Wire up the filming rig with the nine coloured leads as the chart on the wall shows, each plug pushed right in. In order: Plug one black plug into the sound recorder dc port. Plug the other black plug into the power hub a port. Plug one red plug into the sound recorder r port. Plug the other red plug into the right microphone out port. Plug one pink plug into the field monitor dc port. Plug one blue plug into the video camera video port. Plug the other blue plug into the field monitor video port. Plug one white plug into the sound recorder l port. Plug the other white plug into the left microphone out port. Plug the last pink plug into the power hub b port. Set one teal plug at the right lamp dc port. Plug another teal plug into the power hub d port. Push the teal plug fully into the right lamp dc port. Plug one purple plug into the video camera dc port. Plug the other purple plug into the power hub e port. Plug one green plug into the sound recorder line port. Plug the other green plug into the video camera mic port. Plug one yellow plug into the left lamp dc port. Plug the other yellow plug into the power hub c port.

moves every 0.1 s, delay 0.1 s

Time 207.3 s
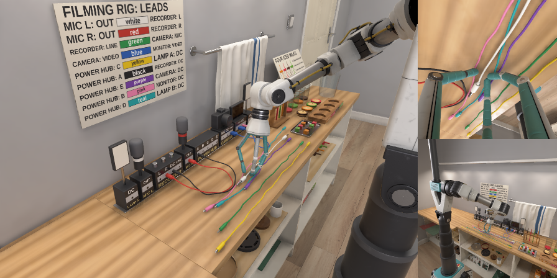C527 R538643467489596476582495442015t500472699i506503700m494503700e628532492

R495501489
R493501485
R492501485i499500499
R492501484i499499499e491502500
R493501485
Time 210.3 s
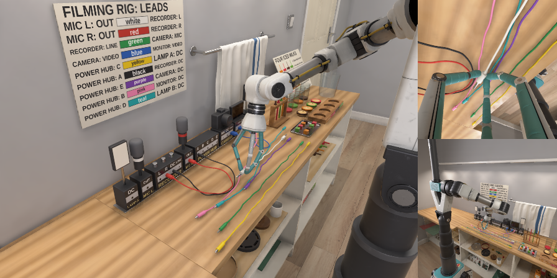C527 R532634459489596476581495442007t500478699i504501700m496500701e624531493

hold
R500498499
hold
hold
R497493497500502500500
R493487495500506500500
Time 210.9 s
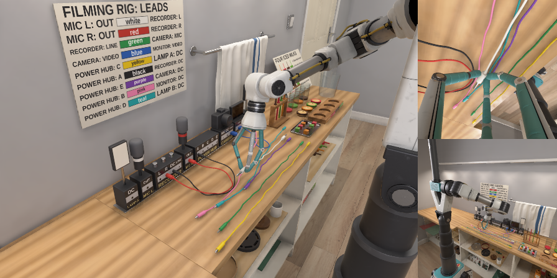C527 R532633458489596476581495442007t500478699i504501700m496500701e624530493

R487479492500511500500
R481475489500516500500
R470479484500525500500
R460487479500533500500
R453496475500539500500
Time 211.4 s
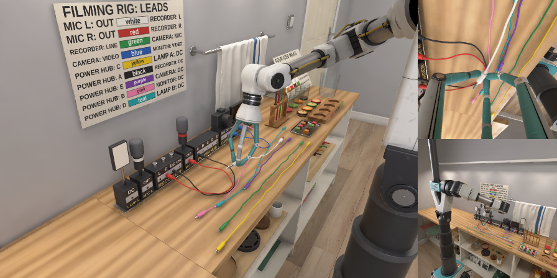C527 R523625455483596479564495423007t500478699i504501700m496500701e622530493

R448500473500543500500
R446502471500545500500
R445502470500546501500
R444501471501546501500
R445502471501545501500t500510497i482491492m519491491
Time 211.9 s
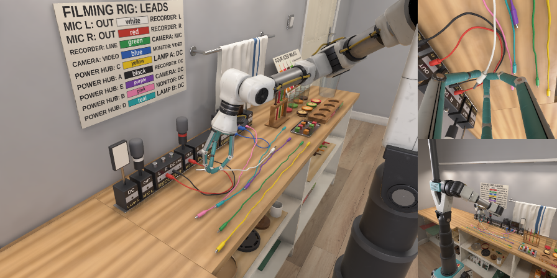C527 R496625442474597496494494400007t500478699i504501700m496500701e597548483

R448504473501541501500t500511497i481490491m521490490e446527463
R454508476501535501500t500513496i479489490m522489489
R461511481501526501500t500510497i482491492m520491491
R468514486500517501500t500508498i484493493m517492492
R475515495500510501500
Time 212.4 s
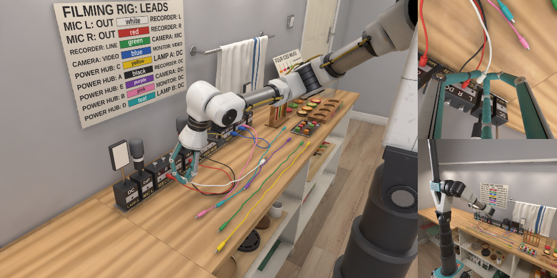C527 R477629434475596509449495414007t500479698i504501700m496500701e578557469

R481515502
R486511506
R490508505
hold
R498501500
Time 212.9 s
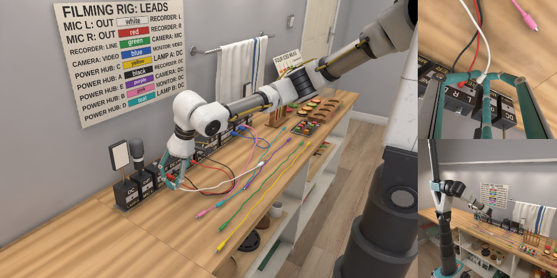C527 R469635436475596510444494418007t500478699i504501700m496500701e571559463

hold
hold
hold
hold
hold
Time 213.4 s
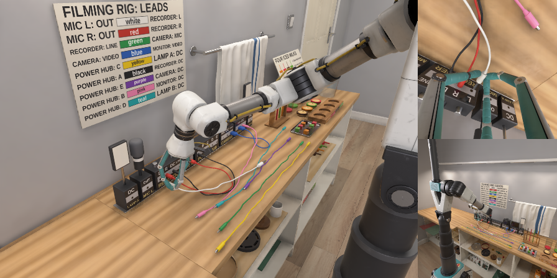C527 R469635436475596510444494417007t500478699i504501700m496500701e571559463

R501499500
hold
hold
hold
R498499500500501499500
R496499501
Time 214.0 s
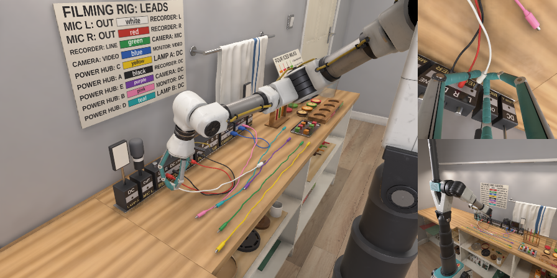C527 R469635436475596510444494417007t500478699i504501700m496500701e571559463

R493499502500502499500
R492499503
R493498503
R494498503
R495498502
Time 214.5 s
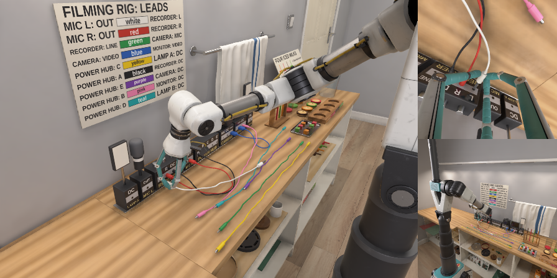C527 R466635438476597511442495419007t500478699i504501700m496500701e569558461

R496499502
hold
hold
hold
hold
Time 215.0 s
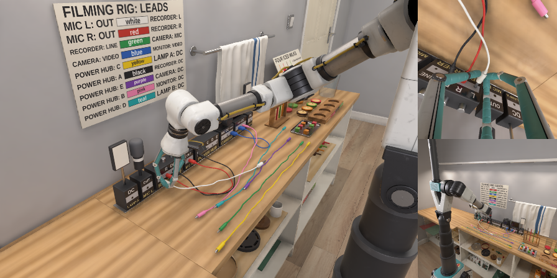C527 R465635439476597511442495419007t500478699i504501700m496500701e568557461

hold
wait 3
R500499499500500501500
R500499499502500503500
R499499500504501506500
R499500500508501510500
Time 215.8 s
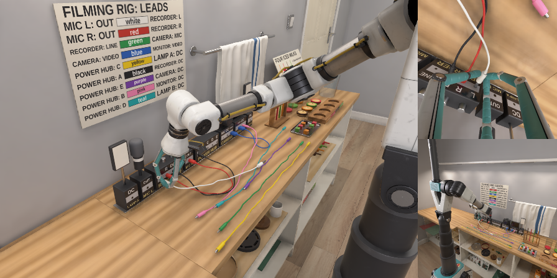C527 R465635439474596512442495419007t500478699i504501700m496500701e569558461

R498500501510502513500
R497501501509501513500t500509498i483492493m518492492
R496500501507501511500t500511497i481491491m519491491
Rt500512497i479490491m521490490
Rt500513496i478490490m521489489
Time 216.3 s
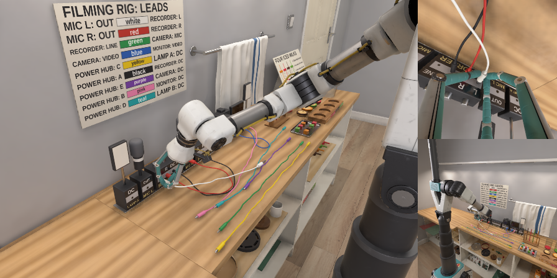C527 R463635440460589523441495419007t500478699i504500700m497500701e574562461

R498498500501500501500
hold
hold
R498498501501500501500t500516495i474488487m525487487
R497498502501500502500t500526491i463481478m537480478
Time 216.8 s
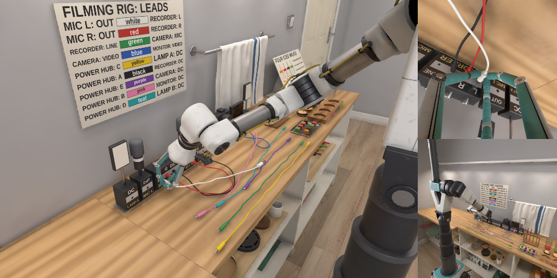C527 R463635440458587525441495419006t500479698i504500700m497500700e575563461

R495498503502500503500t500531488i458478473m542477472
R493498504503500504500i457478472m542477472
R491497505503500504500
R490497506503500504500
R491497506503500504500
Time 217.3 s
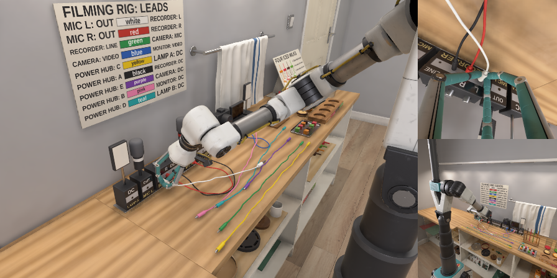C527 R461635441455585527441494419005t500480697i505500700m499500700e575564460

R492497504
R494497503
hold
hold
hold
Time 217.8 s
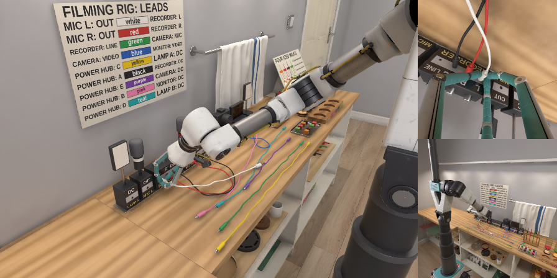C527 R460635442453584529441494419005t500481697i505500700m499500700e575564460

R496497502t500526491i460480476m537479476
R497498501t500521493i465483481m532482481
R499498500t500518495i469485484m528485484
R500499499t500515496i472487486m525487486
R501499498t500513497i475488488m523488488
Rt500512497i476489489m521489489
Rt500511497i478490490m520490490
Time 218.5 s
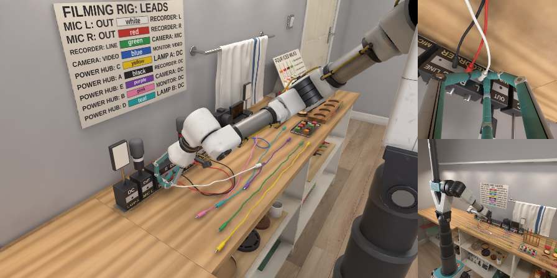C527 R460635442452583529441494419006t500479698i505500701m498500700e576564460

Rt500509498i481492492m517492492
Ri482492492m516492492
Rt500508498
Rt500506499i485494494m514494494
Rt500495500i501503499m498503499
hold
Rm498503499
Rt500497500i499501499
Rt500498501
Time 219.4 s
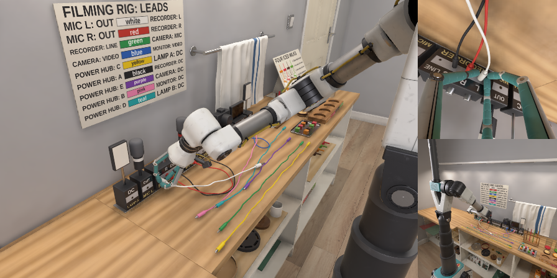C527 R460635442452583529441494419014t500474698i506503700m495503700e576564460

Rt500498501
Rt500497502
Rt500496501
R501500499t500496501
Rt500496500e500497503
Rt500496500
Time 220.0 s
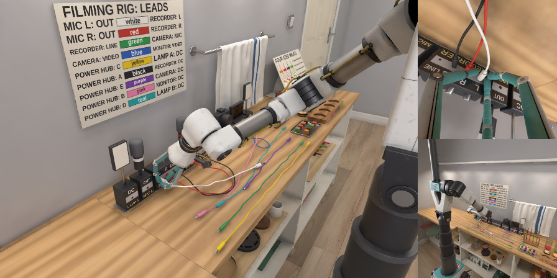C527 R460635442452583529441494419015t500472700i506503699m494503700e576564460

hold
Rt500497500
hold
R501498499
R501496498
R502493497t500496501
R506486494
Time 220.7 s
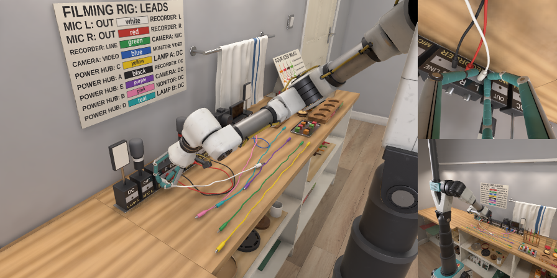C527 R461635441452583529441494419016t500471699i506503699m494503700e576564461

R510480491t500498501
R517477489500502500500t500502500
R524477489500505500500
R532482495499514498500
R539486504497523497500
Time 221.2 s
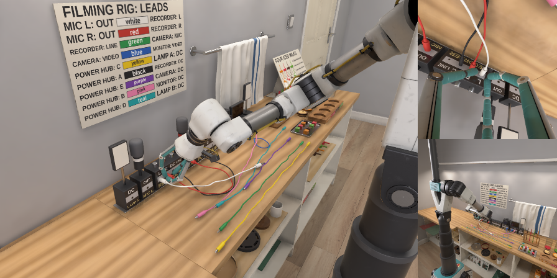C527 R470625438455583532436494423016t500470700i506503699m494503700e580564463

R545492517496532496500t500501500
R552497528495538495500e517511497
R556500535494542495500e521511499
R557500538493543496500
R558501539492543497500
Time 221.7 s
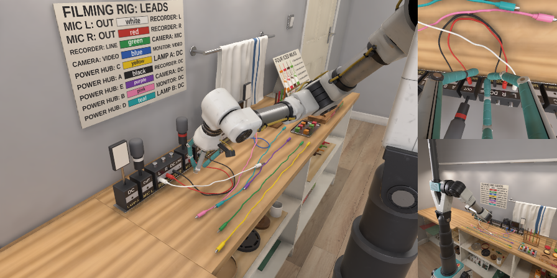C527 R492624450479588541406494465015t500471700i506503699m494503700e586568461

R558501539493543498500
R559502540493543499500
R559501540493543501500
R559501541493542502500e542504504
R558502540494540502500e543502504
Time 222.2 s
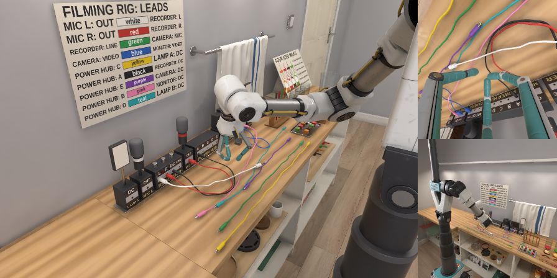C527 R523626470507594532408494539015t500471700i506503699m494503700e606574461

R552507535495535502500e540501502
R543513528496528502500e536501499
R531514519498520502500
R521512513499513501500
R511507506
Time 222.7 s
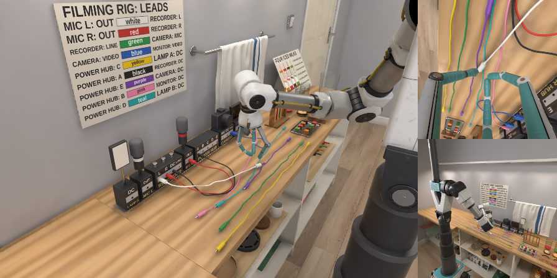C527 R542631481516596521432495573015t500471700i506503699m494503700e621574461

hold
hold
hold
R501503498499500502500
R501508498497500504500
R501515499495500506500
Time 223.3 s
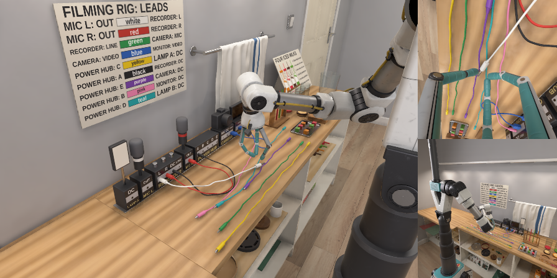C527 R543633482515597520433495574015t500471700i506503699m494503700e623574461

R500518499495500506500
R500518499
R500516498
R500512499
R500508499
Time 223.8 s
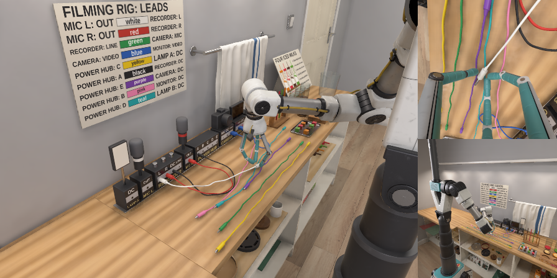C527 R543641482509598515434495575015t500471700i506503699m494503700e626575459

hold
hold
hold
Rt500503500i498499500m503499500
Rt500506500i496498500m505497500
hold
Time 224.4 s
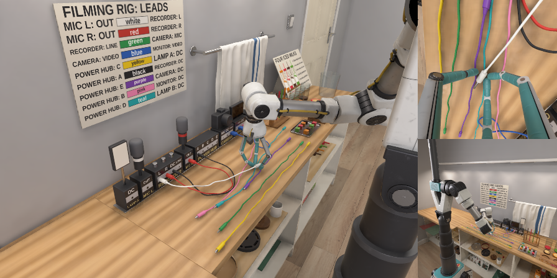C527 R543643482509598515434495575014t500473700i506503700m495503700e627575459

Rt500506500i494497500m506497500
Rt500501500i493497499m506498499
Rt500502499i496499498m505498498
R500496499t500507497i490495494m511494494
R500491499t500513496i483492491m518491491
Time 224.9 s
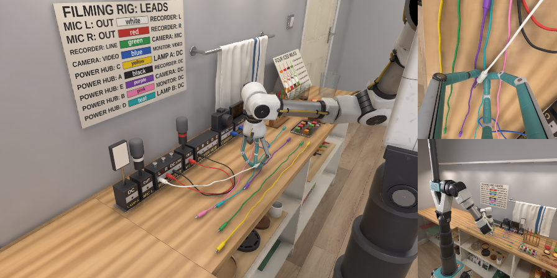C527 R543643482509598515434495575009t500477700i505502701m496501701e627575459

R500482499t500515495i480490490m521489489
R500474498t500514496m520489490
R500473499
R500476499
R501485499
